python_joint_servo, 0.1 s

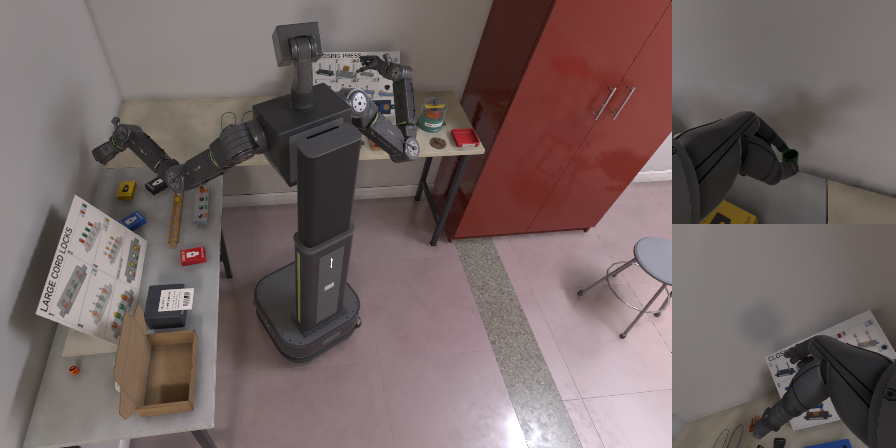R joints -29 34 72 128 91 -64 54, 347 -460 366, 66 68 -32, 71 -70 1, 81, tips 13 -10 103, 18 89 104, 3 90 105, -11 90 102, -24 88 86. L joints 32 29 4 66 -15 -67 101, 615 563 125, 59 10 -80, 17 -99 0, 3, tips 13 -27 104, 13 -49 105, 6 -37 57, -8 -35 50, -18 -34 46. Torso joints 795. Base. Camera -923 597 1309, 50 -40 -77, -56 -82 6
right.servo_j([-0.513, 0.595, 1.252, 2.228, 1.581, -1.117, 0.951])
right.gripper.move(0.081)
right.move_thumb(0.013, -0.010, 0.103)
right.move_index(0.018, 0.089, 0.104)
right.move_middle(0.003, 0.090, 0.105)
right.move_ring(-0.011, 0.090, 0.102)
right.move_little(-0.024, 0.088, 0.086)
left.servo_j([0.566, 0.509, 0.066, 1.144, -0.255, -1.165, 1.768])
left.gripper.move(0.003)
left.move_thumb(0.013, -0.027, 0.104)
left.move_index(0.013, -0.049, 0.105)
left.move_middle(0.006, -0.037, 0.057)
left.move_ring(-0.008, -0.035, 0.050)
left.move_little(-0.018, -0.034, 0.046)
torso.move(0.795)
base.move(0.000, 0.000, 0.000)

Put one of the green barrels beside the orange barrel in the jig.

left.servo_j([0.568, 0.512, 0.068, 1.163, -0.249, -1.183, 1.758])
left.gripper.move(0.001)
left.move_thumb(0.014, -0.033, 0.103)
left.move_index(0.014, -0.044, 0.104)
left.move_middle(0.006, -0.037, 0.056)
left.move_little(-0.018, -0.034, 0.044)
